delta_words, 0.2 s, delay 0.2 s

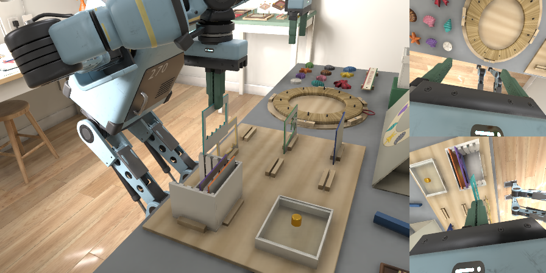R 9 266 629, -3 100 -5, -88 0 47, 2. L 293 263 1147, 0 100 0, -48 0 -88, 110. Base. Camera 474, -2 48 88, 100 5 0

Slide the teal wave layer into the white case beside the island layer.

R left 20 down 8 near 69 tipnear 1 close 1 L right 0
